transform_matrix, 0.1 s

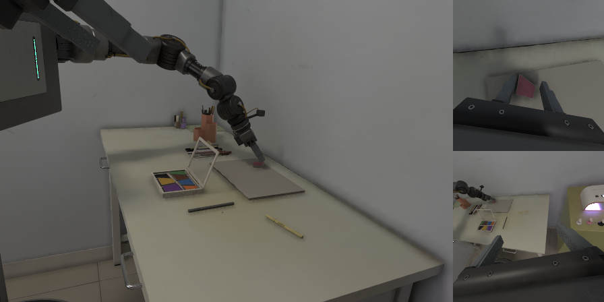R 502 -362 417, 57 60 -56, 73 -69 -1, 110. L 711 443 50, 57 7 -82, 11 -99 0, 49. Camera 652 -715 420, -5 95 -30, 100 7 6
right matrix: 0.391 0.725 0.567 0.502 0.403 -0.688 0.603 -0.362 0.827 -0.007 -0.562 0.417; gripper: 0.110
left matrix: 0.814 0.111 0.571 0.711 0.088 -0.994 0.068 0.443 0.575 -0.005 -0.818 0.050; gripper: 0.049

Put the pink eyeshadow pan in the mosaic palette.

right matrix: 0.392 0.724 0.568 0.502 0.402 -0.690 0.602 -0.362 0.827 -0.007 -0.562 0.417
left matrix: 0.814 0.110 0.571 0.710 0.088 -0.994 0.068 0.443 0.575 -0.005 -0.818 0.046
